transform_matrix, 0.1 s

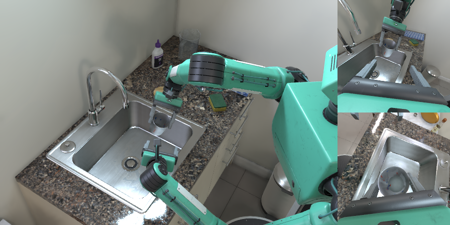R 525 -336 153, 34 44 -83, 94 -20 27, 75. L 539 -172 197, -23 -89 -40, -95 30 -10, 96. Camera 672 631 1207, -13 -69 -71, -99 13 5
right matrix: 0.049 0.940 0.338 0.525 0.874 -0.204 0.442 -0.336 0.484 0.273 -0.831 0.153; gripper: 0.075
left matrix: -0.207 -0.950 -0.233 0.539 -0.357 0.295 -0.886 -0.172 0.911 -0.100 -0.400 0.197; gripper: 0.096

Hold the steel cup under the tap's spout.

right matrix: 0.140 0.951 0.275 0.521 0.813 -0.268 0.516 -0.327 0.565 0.151 -0.811 0.163; gripper: 0.066
left matrix: -0.239 -0.905 -0.353 0.544 -0.382 0.422 -0.822 -0.217 0.893 -0.062 -0.446 0.182
